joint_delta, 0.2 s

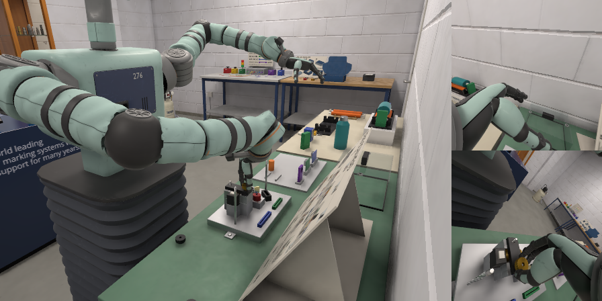R joints 81 17 -78 76 133 -75 -44, 371 114 108, 1 -2 -100, -65 76 -2, 19, tips 12 24 104, 21 55 106, 5 55 105. L joints 75 130 -88 112 -45 22 -158, 408 512 341, 49 -59 -64, -77 -64 0, 81, tips 13 9 104, 18 -86 105, 4 -88 105. Torso joints 314. Base. Camera 682 -500 469, -49 80 -36, 86 52 -2

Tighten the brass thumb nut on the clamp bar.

R519572442638307720775485t503510497i498491498m500494498 L499500501500499499502500t500500500i500498500m500500500 B500500500
